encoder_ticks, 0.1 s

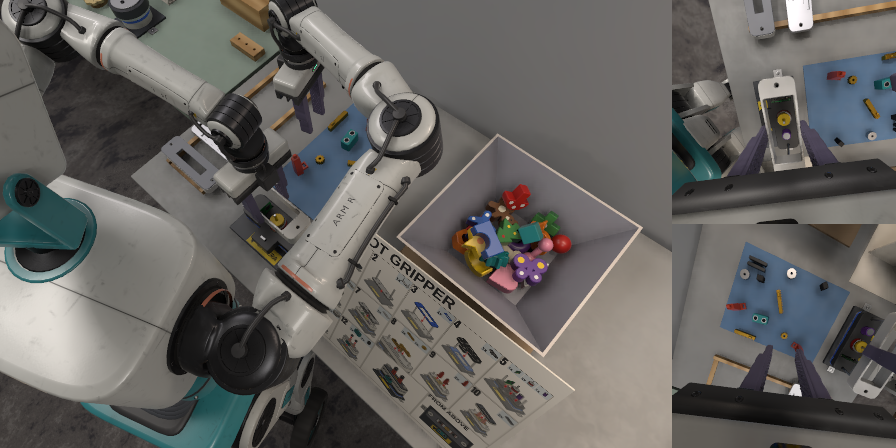R joints 102 19 -101 76 -78 85 -28, 529 -85 169, 0 0 -100, -99 11 0, 42. L joints 108 -2 -104 101 -74 74 -14, 325 -75 140, 0 0 -100, 93 -36 0, 57. Torso joints 364. Base. Camera 17 -390 900, 37 21 -90, 36 -93 -7
3206,2261,895,2917,1165,3019,1732,42,3276,2030,869,3192,1206,2885,1893,57,364,0,0,2048

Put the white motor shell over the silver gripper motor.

3206,2261,895,2917,1165,3019,1732,42,3273,2029,865,3192,1202,2882,1893,47,364,0,0,2048
